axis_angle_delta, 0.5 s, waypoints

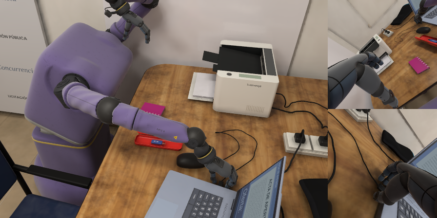R 833 -482 17, 5 -9 -100, 98 -18 6, 30, tips 16 17 106, 26 63 107, 7 63 107. L 413 -1 287, 0 0 -100, -100 0 0, 83, tips 17 11 104, 26 -92 107, 7 -92 107. Camera 761 -1156 844, -15 77 -62, 98 19 0

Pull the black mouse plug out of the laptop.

right position: -0.2 -0.3 0.1; rotation: -0.60 0.60 0.53 0.9; gripper: 3.0; thumb: 0.1 0.1 -0.1; index: 0.0 0.1 0.0; middle: 0.0 0.1 0.0
left position: 0.0 0.0 0.0; rotation: 0.91 0.38 -0.15 0.1
